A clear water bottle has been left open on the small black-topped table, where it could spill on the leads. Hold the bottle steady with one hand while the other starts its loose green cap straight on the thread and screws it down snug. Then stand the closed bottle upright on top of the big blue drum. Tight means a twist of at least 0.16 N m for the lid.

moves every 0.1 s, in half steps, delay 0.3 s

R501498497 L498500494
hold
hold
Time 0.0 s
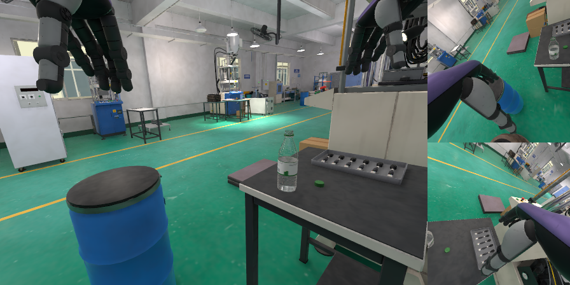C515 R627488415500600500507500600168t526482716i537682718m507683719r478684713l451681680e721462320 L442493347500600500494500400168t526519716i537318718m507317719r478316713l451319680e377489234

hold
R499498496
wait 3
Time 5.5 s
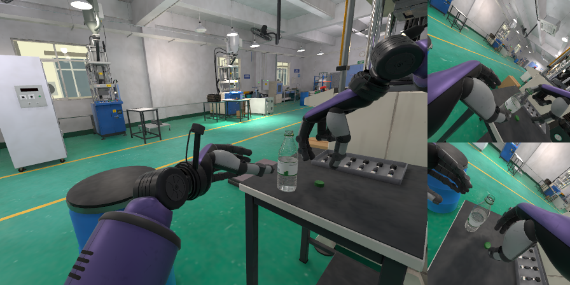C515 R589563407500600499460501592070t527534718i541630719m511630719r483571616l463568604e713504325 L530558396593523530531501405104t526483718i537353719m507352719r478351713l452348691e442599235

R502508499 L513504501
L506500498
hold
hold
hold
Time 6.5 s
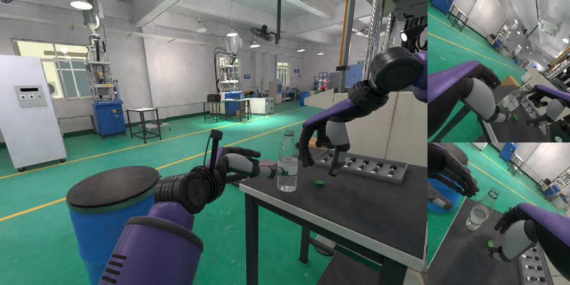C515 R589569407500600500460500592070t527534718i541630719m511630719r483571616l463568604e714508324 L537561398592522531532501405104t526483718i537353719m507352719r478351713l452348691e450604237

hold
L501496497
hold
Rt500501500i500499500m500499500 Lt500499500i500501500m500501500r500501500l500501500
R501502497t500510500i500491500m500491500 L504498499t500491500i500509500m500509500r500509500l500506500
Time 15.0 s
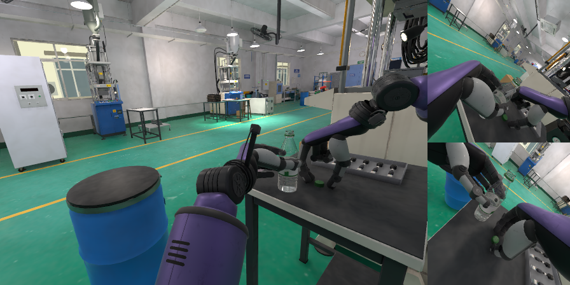C515 R590583408500600500438500578048t526545717i541619719m511619719r483571615l463568605e718516321 L559561404592523531532501405056t527460717i537378719m507378719r478379713l452380691e469608247

Rt500505500i500496500m500496500
Rt500505500i500496500m500495500
Ri500495500m500495500
R499502498t500506500i500495500m500495500
Rt500506500i500495500m500495500
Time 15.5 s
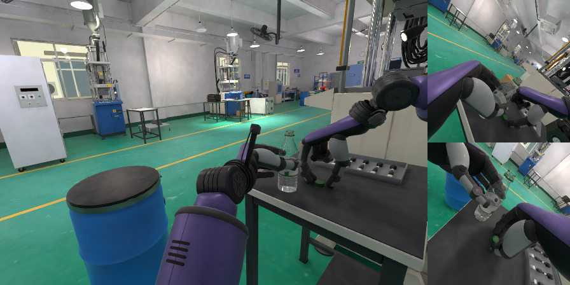C515 R590583407500600499438501578038t526549718i541613719m511612719r483571615l463568605e718516321 L559561404592523531532501405056t526460717i537378719m507378719r479379713l452380691e469608247

Rt500506500i500495500m500495500
Rt500507499i500495500m500495500
Rt500507499i500495500m500495500
Rt500503499i500499500m500499500
Rt501506498i499499499m500499498r500500498l500501498
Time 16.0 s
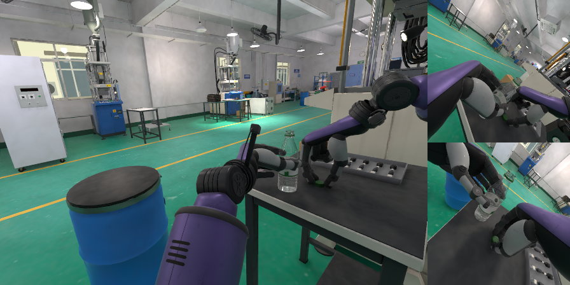C515 R590583407500600499438501578025t526554718i542605719m511605719r483571615l463568605e718516321 L559561404592523531532501405056t526460717i537378719m507378719r479379713l452380691e469608247

Rt501507498m500498498r500500495l501501495
R501502497t501508498i500498499r500500495
Rr500500495l501501496
Rr500501495l501501496
hold
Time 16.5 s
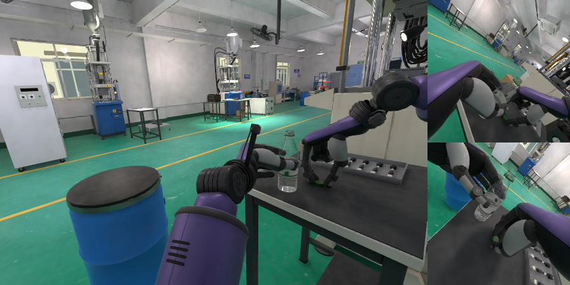C515 R590583408500600500438500578023t526555718i541604719m511604719r483571612l463569601e718516321 L559561404592523531532501405056t526460717i537378719m507378719r479379713l452380691e469608247

Rt500506499r499501496l500501496
R499500498
R499490498r499502497l500501498
R501478497
R501456497e488484508
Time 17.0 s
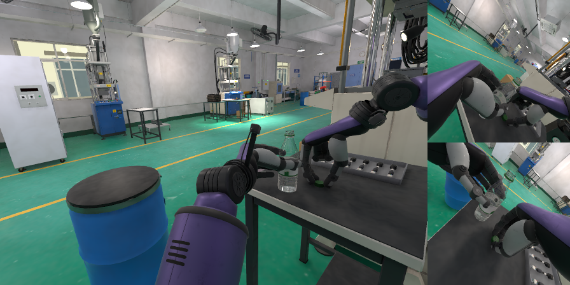C515 R590583407500600500438500578022t526556718i542604719m511604719r483572605l463570595e718516321 L559561404592523531532501405056t526460717i537378719m507378719r479379713l452380691e469608247

R499440498500498500500e490472510
R499422498500490500500e488466511
R499410496499480498500e485464510
R501400497499472498500e484458511
R499398498498470501500
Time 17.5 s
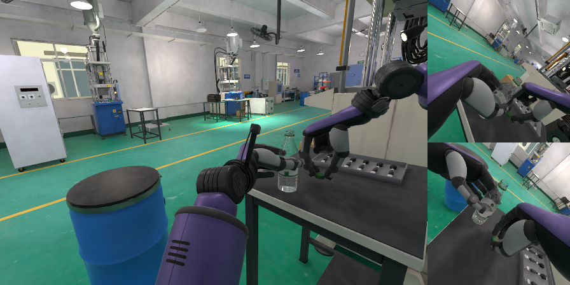C515 R590573408500600500437500577022t526556718i542604719m511604719r482573603l462571594e719512322 L559561404592523531532501405056t526460717i537378719m507378719r479379713l452380691e469608248

R499398498498470501500
R499398498498470501500
R493396497500470500500
R486400497499472498500e444460517
R468408496499472498500e427454521
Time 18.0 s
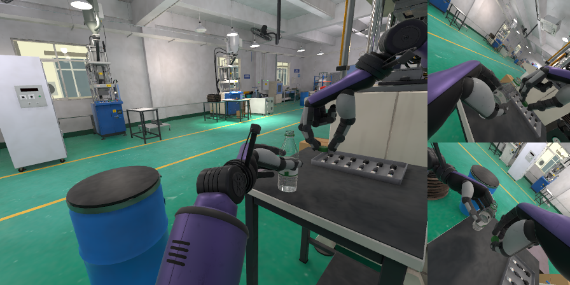C515 R590547407500600501418500557022t526556718i542604719m511604719r482573603l462571594e718500324 L559561405592523531532501405056t526460717i537378719m507378719r479379713l452380691e469608248

R451416495500470500500
R428444491499470498500
R411468491500472500500
R407496489502474499500
R413512490502476499500e388498507
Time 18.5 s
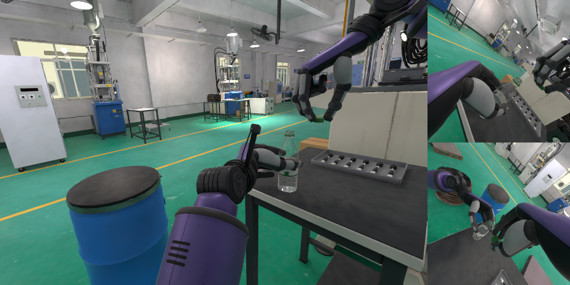C515 R582522407500600500405500530022t526556718i542604719m511604719r482573603l462571594e705488328 L559561404592523531532501405056t526460717i537378719m507378719r479379713l452380691e469608248

R436524491503482501500e413508504
R457532493504490502500e448518502
R482530495504496502500e474524501
R496522498
R499508498
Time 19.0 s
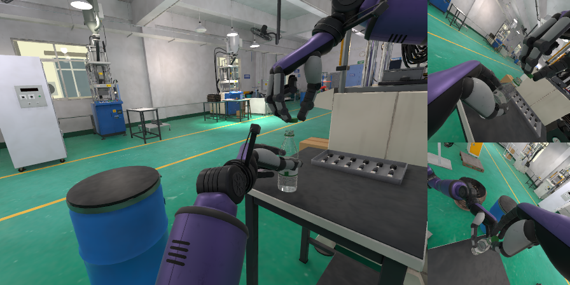C515 R561523405501600499400501507022t526556718i542604719m511604719r482573603l462571594e679484330 L558561404592522531532501405056t526460717i537378719m507378719r479379713l452380691e469608247

hold
Lt501478495
hold
hold
R503502493
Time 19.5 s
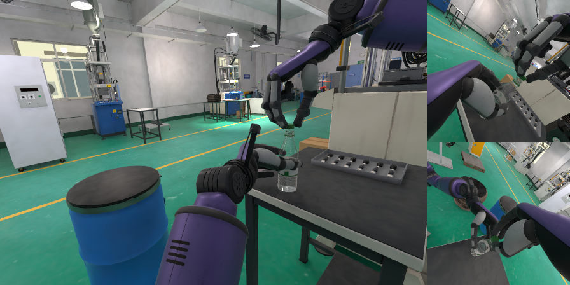C515 R559528405500600500400500506022t526556718i542604719m511604719r482573603l462571594e678487331 L559561405592523531532501405056t526460717i537378719m507378719r479379713l452380691e469608248

R504506492
R504506495
R501504497t501506499i499497499
R501504497
R501506497
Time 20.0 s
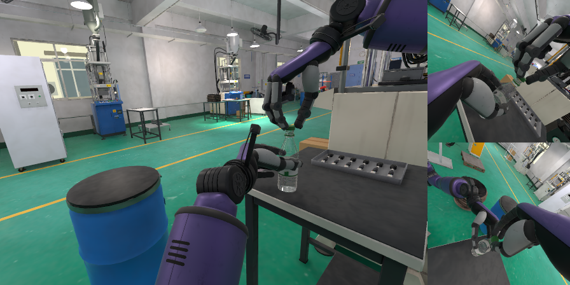C515 R560529404500600500400500506022t526556718i542604719m511604719r482573603l462571594e679488331 L559561404592523531532501405056t526460717i537378719m507378719r479379713l452380691e469608248

R501506497
R501506497
R501504497
R501504497
hold
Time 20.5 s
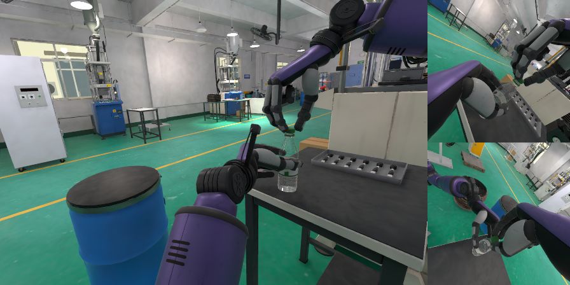C515 R560531405500600500400500506022t526556718i542604719m511604719r482573603l462571594e679489331 L559561404592523531532501405056t526460717i537378719m507378719r479379713l452380691e469608248

hold
R499502496500522500500
R499502496500544500500
R502502496500554500500
R502502496501558502500e533494499
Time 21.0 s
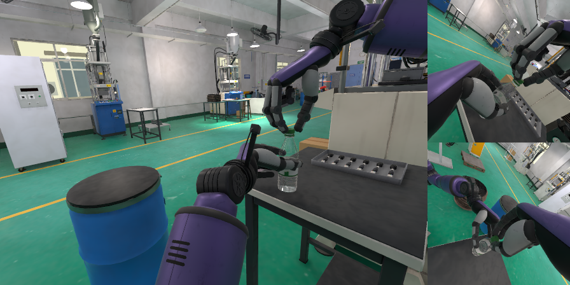C515 R560531405500600500400500508022t526556718i542604719m511604719r482573603l462571594e679490331 L559561404592523531532501405056t526460717i537378719m507378719r479379713l452380691e469608247

R499502496501558502500
R501502494501558502500e507498500
R499502496500560500500
R499502496501560497500
R499500496501562497500
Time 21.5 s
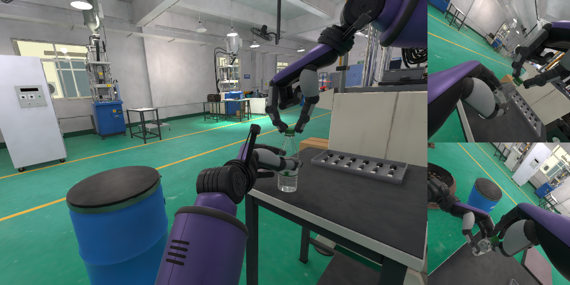C515 R560532405500600500419500559022t526556718i542604719m511604719r482573603l462571594e691486330 L559561404592523531531501405056t526460717i537378719m507378719r479379713l452380691e469608248

R498502497501564497500
R498502497499568496500
R497502495498574494500
R497500495498580494500e382474499
R498502497499584491500e368456489
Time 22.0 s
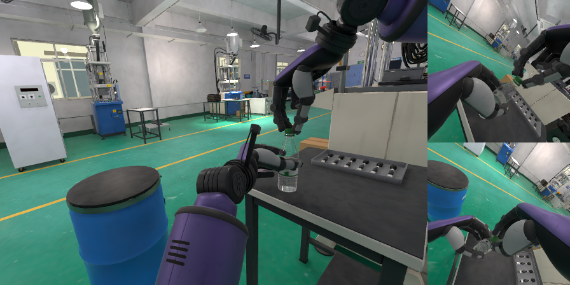C515 R560532405497600500470499595022t526556718i542604719m511604719r482573603l462571594e688481330 L559561404592523531531501405056t527460717i537378719m507378719r479379713l452380691e469608248

R497502495499586491500e356428475
R497500495499582491500e352432466
R498498497500576493500
R501500497500566493500
R499500496500550493500
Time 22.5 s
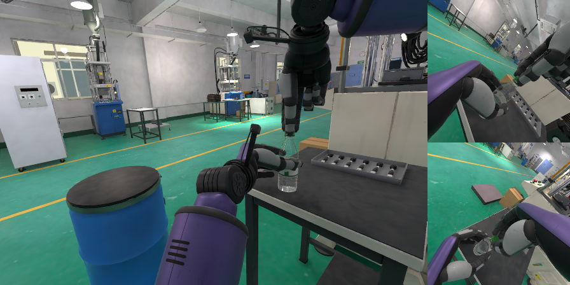C515 R560532404497600500548502588022t526556718i542604719m511604719r482573603l462571594e662469328 L559561404592523531531501405056t526460717i537378719m507378719r479379713l452380691e469607247

R498500494501532494500t501503500i500498500m500498500
R501500494504514495500t500501500i500499500m500499500l501500500
Rt500499500i500501500m500501500l500500501e475508493
R501500494t500498500i500503500m500503500l500500501
Rt500496500i500505500m500504500l501500500
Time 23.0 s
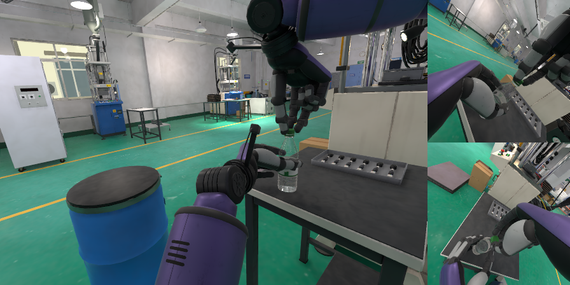C515 R560532405499600499584502555022t526555718i542604719m511604720r482573603l462571594e634466320 L558561404592523531532501405056t527460717i537378719m507378719r479379713l452380691e469608248

Rt500493500i500508500m500508500r500499502l501499502
Rt501496499r500497505l501498504
Rm500505500r500498508l501497505
Ri500502500r500499508l502498505
Rr500500504l501499504
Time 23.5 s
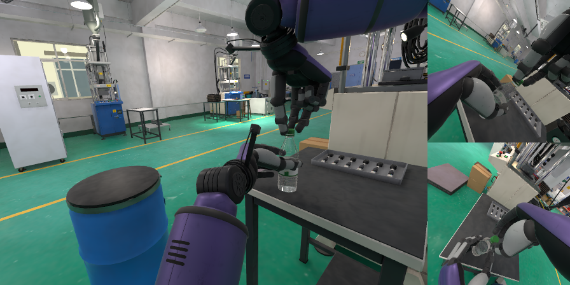C515 R560532405500600500583499555035t525549719i542611719m511611719r482572605l462570595e633465320 L559561404592523531532501405056t527460717i537378719m507378719r479379713l452380691e469608247

R501502497500494500500r500500504l501500503
R501510497500478500500l500500503
R501514497500464500500
R502508496499452503500r500500501
R499500496498438504500l501501500e593500526
